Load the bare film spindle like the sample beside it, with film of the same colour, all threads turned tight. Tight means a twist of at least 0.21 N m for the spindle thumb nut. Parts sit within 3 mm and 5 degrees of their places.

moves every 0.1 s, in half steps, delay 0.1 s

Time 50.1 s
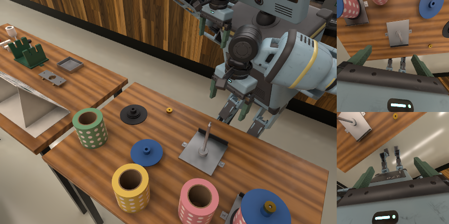C546 R542607451500600500440500580110e495570509 L545620371501600501440500580110e616579345

hold
B501502502
B502507507
B503514515
B505520522
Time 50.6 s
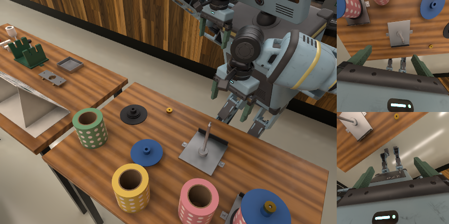C546 R543607448500600500438500579110e495570506 L546620369501600500439500579110e617579344

B507526528
B508530532
B508533535
B508534536
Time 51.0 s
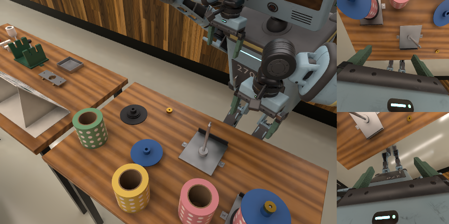C546 R552607428500600500431500572110e498570480 L563621350501600501431500573110e638579332

B508533535
B507531533
B507528530
B506524526
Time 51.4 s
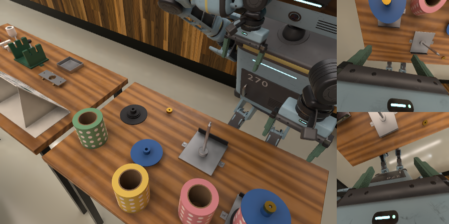C546 R562607411500600500424499565110e503570461 L581621334500600501425500566110e654579324

B504518519
B503511512
hold
hold
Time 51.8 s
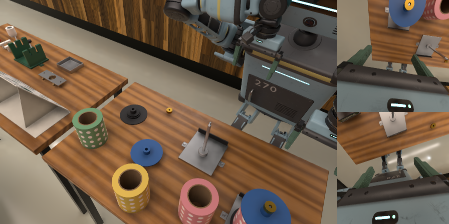C546 R569607401499600501421499561110e507570446 L591621326500600501422500562110e666580319

hold
hold
hold
hold
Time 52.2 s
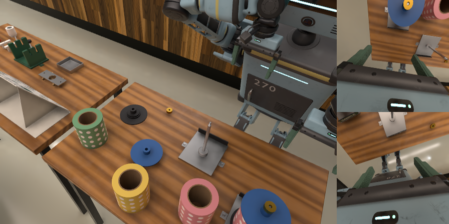C546 R568607402500600500421500562110e507570446 L590620326501600501422500562110e666579319

hold
hold
R492506502499502503500
R482514505497506504500
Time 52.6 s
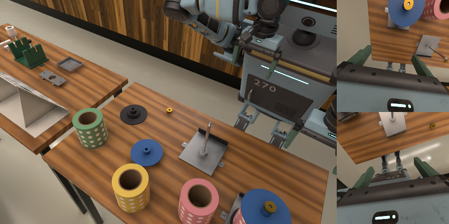C546 R568607402499600500421499562110e507570446 L590620326501600501422500562110e666579319

R463526511497510506500
R444536514496516509500
R430548517496520514500
R421556522495522516500e468530555
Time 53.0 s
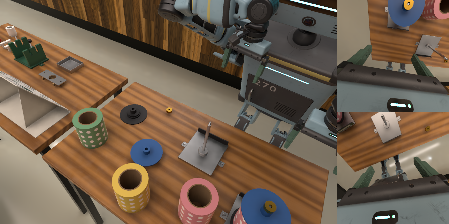C546 R558613405494600498428497569110e503574451 L590620326500600501422500562110e666579319

R417558524493524517500e470532562
R415558523493526517500e470538559
R415558523493524517500e475542554
R415558523493524517500e477544558
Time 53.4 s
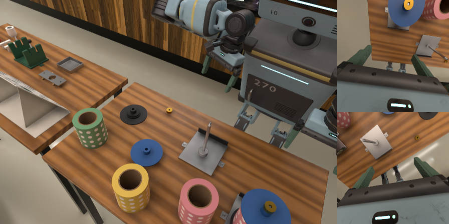C546 R540626409480598495442492581110e496581464 L590620326500600501422500562110e666579319

R417556524493524517500e480544556
R417558524493524517460e483546557
R417558524493524517460
R416558525495524516460
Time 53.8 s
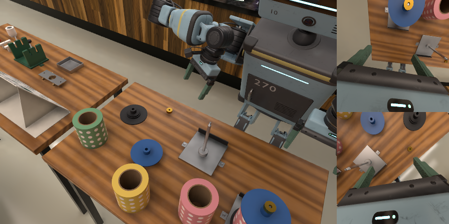C546 R522639415468594495459491591100e492591476 L590621326500600501422500562110e666579319

R416556525493524517472
R417556524493524517500
R417556524493524517500
R416556525493524517500
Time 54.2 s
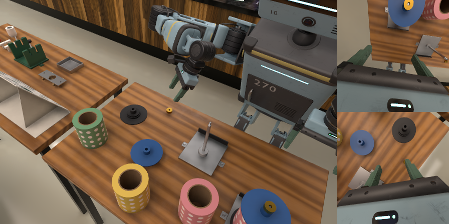C546 R503652420456590498478491597065e490603487 L590620326500600501422500562110e666579319

R416556525493524517500
R417558527493524517500e507528535
R417558527493524517500e507522530
R419554523493524517500
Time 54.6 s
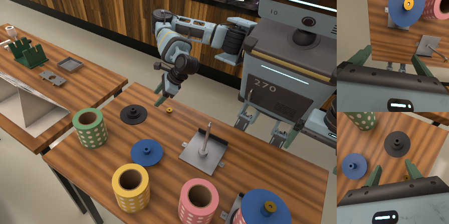C546 R485664426445583503497494600065e492611496 L590620326500600501422500562110e666579319

R427548521494520514500
R440540519495516512500
R458528511496512509500
R474516507497508506500
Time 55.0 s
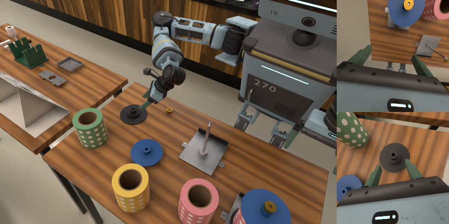C546 R470674430438578508512499599065e493615500 L590620326500600501422500562110e666579319

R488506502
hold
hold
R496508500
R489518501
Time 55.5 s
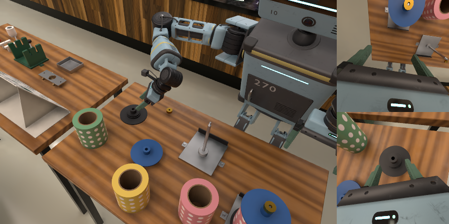C546 R468676431436577509514500599065e493616500 L590620326500600501422500562110e666579319

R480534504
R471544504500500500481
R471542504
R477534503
